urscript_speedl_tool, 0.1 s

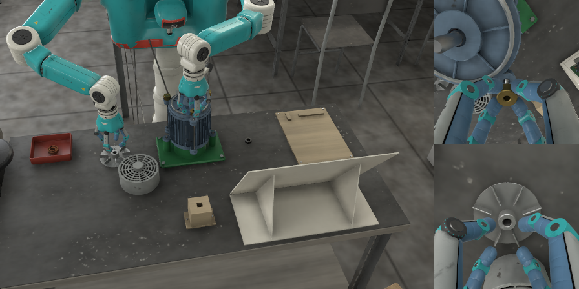R -304 1053 1112, 0 100 0, 98 0 -18, 38, tips 0 -25 123, 26 0 123, 0 26 123, -25 0 123. L -39 881 1080, 0 100 0, 96 0 27, 18, tips 0 16 123, 15 0 123, 0 -15 123, -16 0 123. Base. Camera 1118, 2 69 73, 100 -4 0

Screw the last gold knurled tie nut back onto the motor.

speedl(in_tool([0.000, 0.000, 0.000, 0.00, 0.00, 0.00]), a=5) # right
rq_move(179) # right
set_thumb([0.000, 0.000, 0.000]) # right
set_index([0.000, 0.000, 0.000]) # right
set_middle([0.000, 0.000, 0.000]) # right
set_ring([0.000, 0.000, 0.000]) # right
speedl(in_tool([-0.003, -0.001, 0.045, 0.00, 0.01, -0.06]), a=5) # left
rq_move(249) # left
set_thumb([0.000, 0.000, 0.000]) # left
set_index([0.000, 0.000, 0.000]) # left
set_middle([0.000, 0.000, 0.000]) # left
set_ring([0.000, 0.000, 0.000]) # left
set_base([0.000, 0.000, 0.00])
